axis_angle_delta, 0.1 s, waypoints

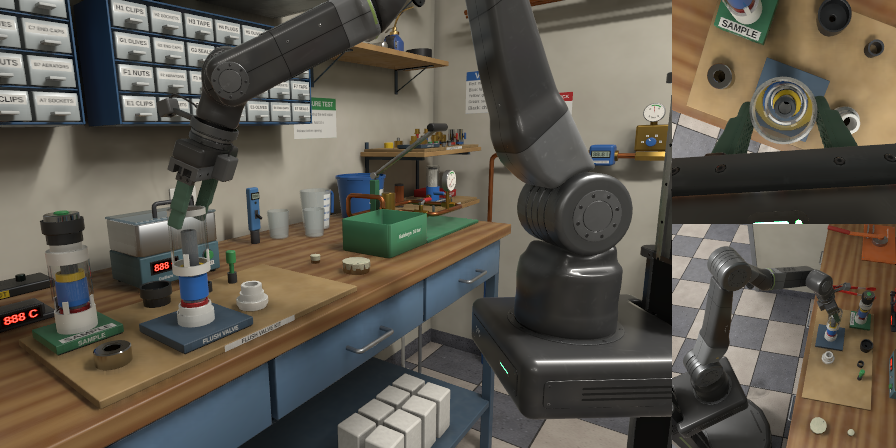R 646 -20 201, 38 -10 -92, -24 -97 0, 57. Base. Camera 409 684 321, 1 -98 -19, -100 0 -3

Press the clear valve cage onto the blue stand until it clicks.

position: 0.0 0.0 -3.5; rotation: 0.34 -0.83 -0.45 0.5; gripper: 4.7
base: 0.0 0.0 0.0
